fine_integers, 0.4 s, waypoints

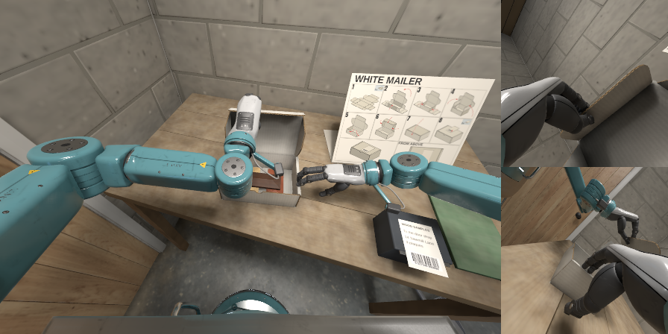R 437 -183 67, 11 49 -86, 16 85 50, 74, tips 15 3 124, 21 91 126, 4 91 125. L 566 -10 243, 86 -10 -50, -50 5 -86, 0, tips 15 -40 123, 21 -51 125, 4 -52 125. Base. Head 0 52. Camera 155 1 520, 62 0 -78, 0 -100 0
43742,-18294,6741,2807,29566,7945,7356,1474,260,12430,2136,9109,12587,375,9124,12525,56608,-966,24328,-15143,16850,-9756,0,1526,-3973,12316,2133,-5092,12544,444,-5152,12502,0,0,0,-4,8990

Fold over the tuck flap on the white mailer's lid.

43772,-18561,5411,2968,29908,7360,5812,1483,272,12432,2184,8982,12624,449,7412,12521,60248,-1429,19792,-13946,15573,-10921,0,2010,-7236,10591,1791,-2529,11148,473,-3889,11757,6,-24,6,15,8985
